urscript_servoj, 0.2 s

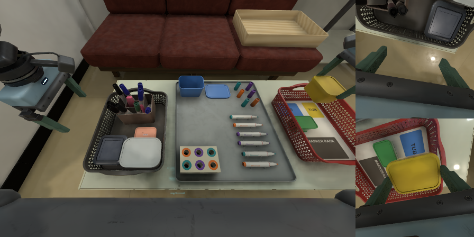R joints 131 64 -72 69 83 -101 -86, 626 -546 164, -2 0 -100, 100 0 -2, 99. L joints 119 62 -57 124 92 -109 -31, 501 302 185, 0 0 -100, -100 -1 0, 110. Torso joints 26. Base. Head 0 60. Camera 310 0 466, 50 0 -87, 0 -100 0
servoj([2.2784, 1.1141, -1.2561, 1.2096, 1.4429, -1.7605, -1.4960]) # right
rq_move(25) # right
servoj([2.0722, 1.0900, -0.9874, 2.1578, 1.5998, -1.8946, -0.5338]) # left
rq_move(0) # left
set_torso([0.026])
set_base([0.000, 0.000, 0.0000])
set_head([0.0007, 1.0473])

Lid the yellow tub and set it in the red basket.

servoj([2.3039, 1.0888, -1.2448, 1.0093, 1.3899, -1.7624, -1.6755]) # right
rq_move(51) # right
set_base([0.000, 0.000, 0.0003])
set_head([-0.0007, 1.0474])
